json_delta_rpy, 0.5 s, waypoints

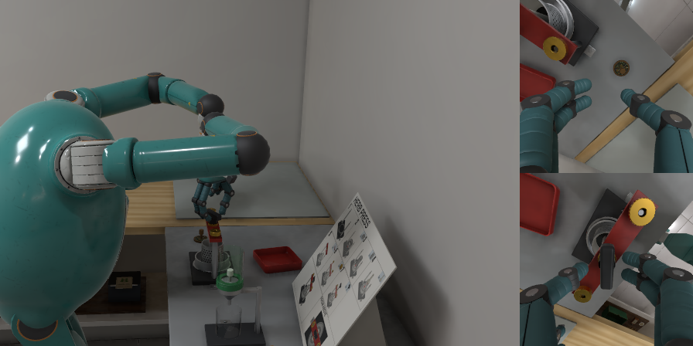R 372 -68 968, 0 0 -100, -94 -35 0, 40, tips 0 -31 145, 12 27 146, -12 26 147. L 411 81 981, 0 0 -100, -34 94 0, 34, tips 0 26 146, 12 -25 147, -12 -25 146. Base. Camera -222 -1668 1655, 39 86 -32, 92 -40 5

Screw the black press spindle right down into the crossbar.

{"right": {"position": {"x": -0.2, "y": -0.1, "z": 0.0}, "grip": 0.08, "thumb": {"thumb_x": 0.0, "thumb_y": 17.3, "thumb_z": 0.0}, "index": {"index_x": 0.0, "index_y": -16.3, "index_z": 0.1}, "middle": {"middle_x": 0.0, "middle_y": -15.6, "middle_z": 0.1}}, "left": {"position": {"x": 0.2, "y": 0.0, "z": -0.3}, "thumb": {"thumb_x": 0.0, "thumb_y": -0.1, "thumb_z": 0.0}, "index": {"index_x": 0.0, "index_y": 0.1, "index_z": 0.1}, "middle": {"middle_x": 0.0, "middle_y": 0.4, "middle_z": -0.1}}, "base": {"forward": -0.1, "left": -0.1, "turn_left": 0.0}}
